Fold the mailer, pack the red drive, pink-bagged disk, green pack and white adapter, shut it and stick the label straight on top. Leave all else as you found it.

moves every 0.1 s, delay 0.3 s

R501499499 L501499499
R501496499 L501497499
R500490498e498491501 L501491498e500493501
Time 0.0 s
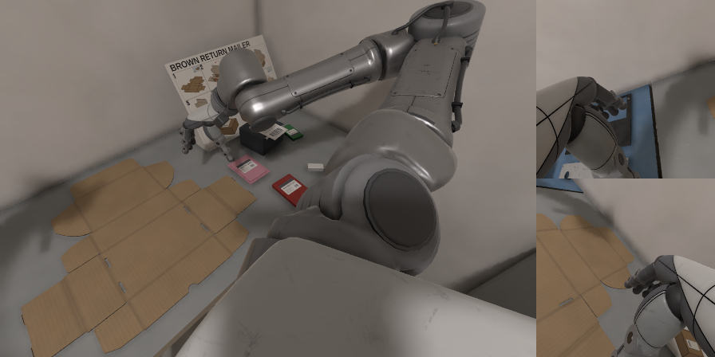C546 R463600369500600500408500538104t509490633i525612635m507613635r489613631e575534363 L360584296500600500592500462104t509510633i525388635m506387635r489387631e380518200 E432546

R500483498e497483501 L500482498e500485501
R501477498e498480501 L501476498e500481501
R501475499e499480501 L501475498e500480502
R501476499e498478501 L501477499e500480502
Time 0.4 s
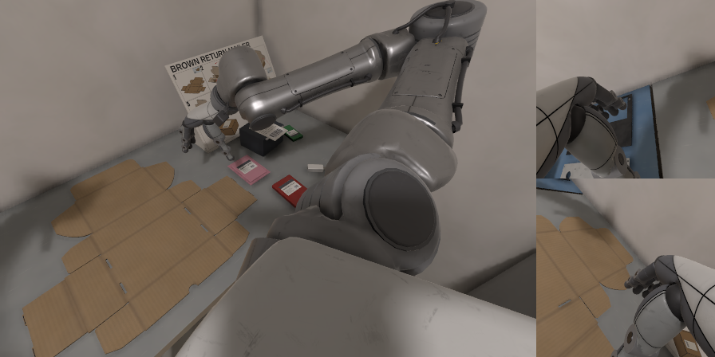C546 R463599369500600500408500538104t509490633i525612635m507613635r489613631e575534363 L360584296500600500592500462104t509510633i525388635m506387635r489387631e380517200 E432546

R501478499e498477501 L501479499e500480502
R500479499e497478501 L500479499e500480502
R500478498e498479501 L500478499e500481502
R501479498e498479501 L501480498e500482502
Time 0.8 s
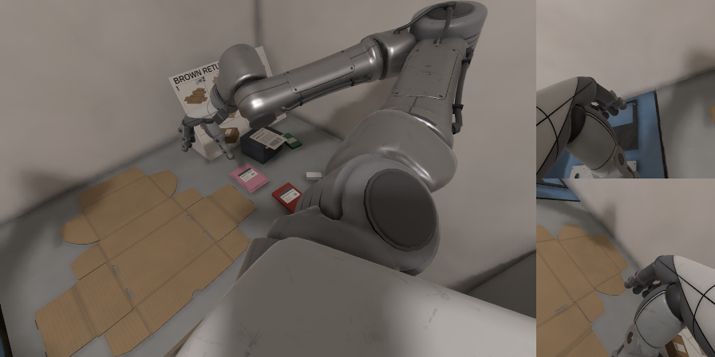C546 R463599369500600500408500538104t509490633i525612635m507613635r489613631e575535363 L360583296500600500592500462104t509510633i525388635m506387635r489387631e380517200 E432546

R501481499e498479501 L501482498e500483502
R501486499e497480502 L501486498e499486502
Re497487502 L501493499e499493502
hold
